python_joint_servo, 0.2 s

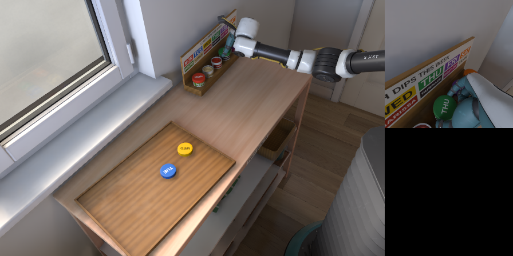R joints 34 43 59 0 -70 96, 505 -705 66, 44 -11 -89, -23 -97 0, 33, tips 16 13 125, 15 78 126, 6 45 63, -10 42 56, -22 42 51. Torso joints 336. Base. Camera 555 458 848, 8 -67 -74, -100 -3 -8
arm.servo_j([0.589, 0.752, 1.037, -0.003, -1.219, 1.683])
arm.gripper.move(0.033)
arm.move_thumb(0.016, 0.013, 0.125)
arm.move_index(0.015, 0.078, 0.126)
arm.move_middle(0.006, 0.045, 0.063)
arm.move_ring(-0.010, 0.042, 0.056)
arm.move_little(-0.022, 0.042, 0.051)
torso.move(0.336)
base.move(0.000, 0.000, 0.000)

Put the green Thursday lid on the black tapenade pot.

arm.servo_j([0.592, 0.761, 1.067, 0.005, -1.250, 1.676])
arm.gripper.move(0.042)
arm.move_thumb(0.015, 0.006, 0.125)
arm.move_index(0.015, 0.086, 0.126)
arm.move_middle(0.006, 0.044, 0.068)
arm.move_ring(-0.010, 0.041, 0.060)
arm.move_little(-0.022, 0.040, 0.055)
